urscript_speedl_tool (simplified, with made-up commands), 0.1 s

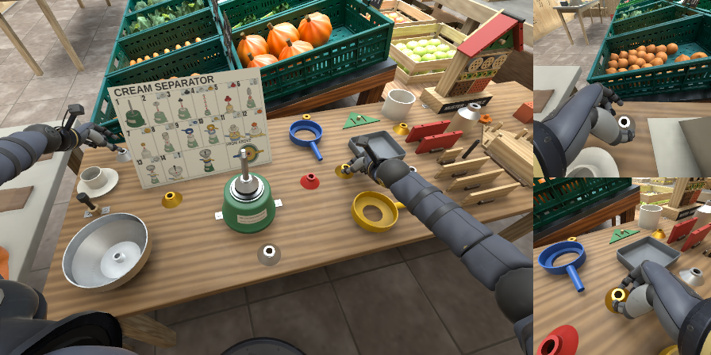R 263 600 541, -46 82 35, 61 0 80, 13, tips 15 25 124, 15 63 125, 6 44 67, -10 41 60, -21 40 54. L -495 558 610, 48 82 31, 54 -1 -84, 35, tips 15 -12 124, 15 -81 125, 6 -44 74, -10 -40 66, -22 -39 60. Base. Head 14 50. Camera 1406, 0 77 64, 100 0 0

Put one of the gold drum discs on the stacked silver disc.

right: speedl(in_tool([0.048, -0.015, -0.065, 0.00, 0.00, 0.00]), a=5)
right: rq_move(255)
right: set_thumb([-0.001, -0.009, 0.000])
right: set_index([-0.001, 0.021, 0.000])
right: set_middle([0.000, 0.000, 0.000])
right: set_ring([0.000, 0.000, 0.000])
right: set_little([0.000, 0.000, 0.000])
left: speedl(in_tool([0.000, 0.000, 0.000, 0.00, 0.00, 0.00]), a=5)
left: rq_move(162)
left: set_thumb([0.000, 0.000, 0.000])
left: set_index([0.000, 0.000, 0.000])
left: set_middle([0.000, 0.000, 0.000])
left: set_ring([0.000, 0.000, 0.000])
left: set_little([0.000, 0.000, 0.000])
set_base([0.000, 0.000, 0.00])
set_head([0.00, 0.00])
